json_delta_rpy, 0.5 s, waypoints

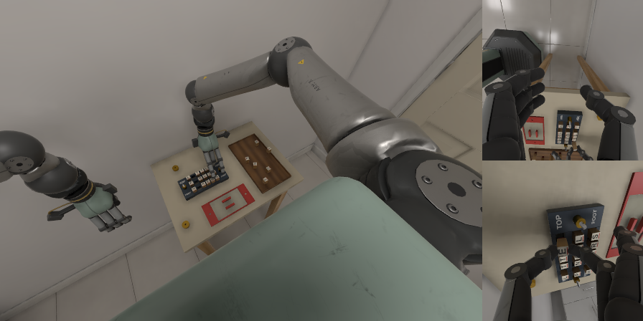R 549 -144 864, -21 15 -97, -98 -2 21, 11, tips 0 -14 144, 23 78 145, 0 14 146, -23 89 140. L 472 200 948, 0 0 -100, 100 0 0, 52, tips 0 35 145, 23 -34 147, 0 -34 147, -23 -34 147. Base. Head -31 56. Camera 117 -37 1501, 48 -29 -83, -52 -85 0

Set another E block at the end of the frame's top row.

{"right": {"position": {"x": 0.2, "y": -1.5, "z": -0.8}, "grip": 0.00, "thumb": {"thumb_x": 0.0, "thumb_y": 11.1, "thumb_z": -4.5}, "index": {"index_x": 0.0, "index_y": -0.1, "index_z": 0.1}, "middle": {"middle_x": 0.0, "middle_y": -17.1, "middle_z": -7.3}, "ring": {"ring_x": 0.0, "ring_y": 0.2, "ring_z": 0.0}}, "left": {"position": {"x": -0.2, "y": -0.3, "z": 0.1}, "thumb": {"thumb_x": 0.0, "thumb_y": -0.7, "thumb_z": 0.2}, "index": {"index_x": 0.0, "index_y": -0.1, "index_z": -0.1}, "middle": {"middle_x": 0.0, "middle_y": -0.1, "middle_z": -0.1}, "ring": {"ring_x": 0.0, "ring_y": -0.1, "ring_z": -0.1}}, "base": {"forward": 0.0, "left": 0.1, "turn_left": 0.0}}
